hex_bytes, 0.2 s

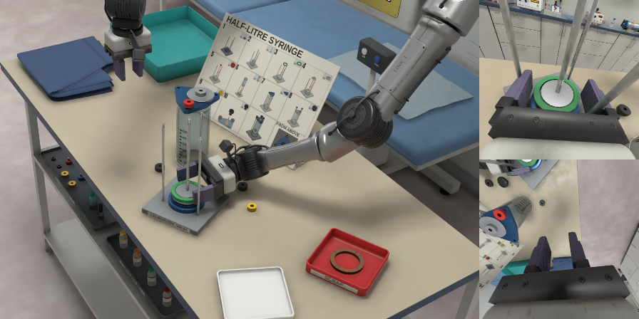R -205 868 1502, 0 100 0, -85 0 -52, 33. L -52 1122 1404, -88 9 -46, -46 0 89, 84. Base. Camera 1191, 4 59 80, 100 -6 0

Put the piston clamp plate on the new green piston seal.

800800800800800800A5B9377FF7958008008001A7800800800
